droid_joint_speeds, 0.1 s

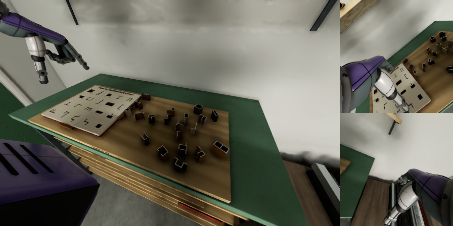R joints 170 75 -78 115 -84 115 -129, 369 -340 365, 0 0 -100, 97 -26 0, 96, tips 15 -12 123, 21 106 124, 4 106 125, -13 107 122. L joints -30 78 108 112 95 -98 10, 346 468 266, 0 0 -100, -100 0 0, 72, tips 15 12 123, 15 -105 124, 6 -44 75, -10 -41 66. Torso joints 352. Base. Head 27 40. Camera 184 39 390, 68 35 -64, 45 -89 0

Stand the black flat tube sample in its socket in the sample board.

[0.00, 0.00, 0.00, 0.00, 0.00, 0.00, 0.00, 0.00, 0.000, 0.000, 0.000, 0.000, 0.000, 0.000, 0.000, 0.000, 0.000, 0.000, 0.000, 0.000, 0.00, -0.04, -0.04, -0.01, 0.02, 0.06, -0.03, 0.25, 0.000, 0.000, 0.000, 0.000, 0.000, 0.000, 0.000, 0.000, 0.000, 0.000, 0.000, 0.000, 0.000, 0.000, 0.000, 0.00, 0.00, 0.00]
